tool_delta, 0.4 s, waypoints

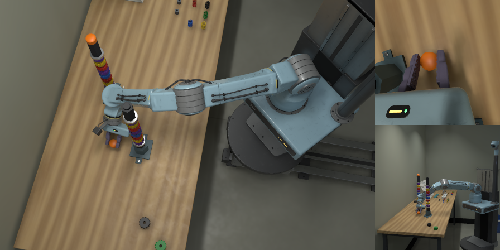R -290 1458 459, -20 71 -67, -96 1 30, 30. Base. Camera 2211, 1 94 34, 100 -1 0

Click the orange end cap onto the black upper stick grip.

R519489351468500534490 B500500500
